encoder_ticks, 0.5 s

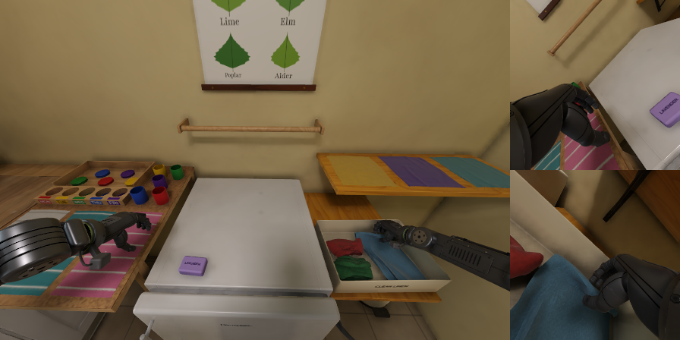R joints 65 67 -102 65 116 -8 -21, 565 -512 44, 17 0 -98, 98 0 17, 24, tips 13 22 105, 17 57 105, 3 59 106, -11 57 102, -23 59 92. L joints 68 98 -73 142 54 -48 49, 412 305 262, 18 -3 -98, -97 17 -18, 43, tips 12 -12 105, 18 -67 106, 3 -68 105, -11 -68 102, -23 -70 92. Torso joints 714. Base. Head 0 34. Camera 141 0 662, 82 0 -57, 0 -100 0
2789,2811,890,2785,3366,1958,1806,24,13,22,105,17,57,105,3,59,106,-11,57,102,-23,59,92,2820,3168,1215,3658,2660,1507,2603,43,12,-12,105,18,-67,106,3,-68,105,-11,-68,102,-23,-70,92,714,0,0,2048,2047,2439

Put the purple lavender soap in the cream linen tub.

2827,2819,858,2798,3340,1952,1842,22,12,22,105,18,58,105,4,57,106,-11,57,102,-23,59,92,2820,3168,1215,3658,2660,1507,2602,43,12,-11,105,18,-67,106,3,-67,105,-11,-67,103,-23,-70,92,714,0,0,2048,2047,2439
